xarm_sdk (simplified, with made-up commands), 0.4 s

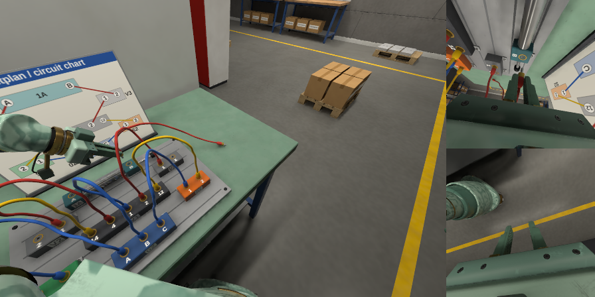R 331 -397 178, 0 1 -100, 75 -66 0, 34. L 400 421 113, 52 -36 -78, 56 83 0, 13. Base. Head 12 47. Camera 143 17 495, 66 14 -74, 21 -98 0
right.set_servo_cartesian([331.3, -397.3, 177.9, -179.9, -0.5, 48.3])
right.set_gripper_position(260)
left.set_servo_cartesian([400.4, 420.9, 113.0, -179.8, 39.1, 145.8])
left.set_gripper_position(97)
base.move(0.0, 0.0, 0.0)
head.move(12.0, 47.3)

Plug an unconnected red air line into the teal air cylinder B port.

right.set_servo_cartesian([331.3, -397.2, 177.9, -179.9, -0.5, 48.3])
left.set_servo_cartesian([402.4, 416.0, 97.0, -180.2, 40.5, 145.8])
left.set_gripper_position(0)
base.move(-0.1, 0.0, 0.0)
head.move(11.9, 47.3)
